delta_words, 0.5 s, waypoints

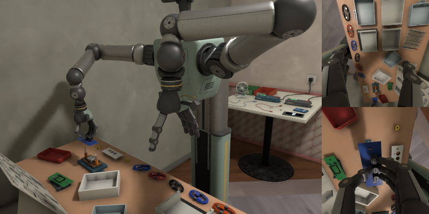R -410 493 1112, 4 100 5, 70 -6 71, 12, tips 0 -16 144, 23 13 146, 0 14 146, -23 14 146. L 21 297 624, 0 100 -1, -79 -1 -61, 126, tips 0 76 145, 23 -74 147, 0 -74 147, -23 -74 147. Base. Camera 645, -2 30 95, 100 5 0

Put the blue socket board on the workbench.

R left 92 up 1 away 173 tipaway 0 close 12t500518491i500491496m500489496r500492497 L left 1 up 1 away 2 tipaway 0 B500500500
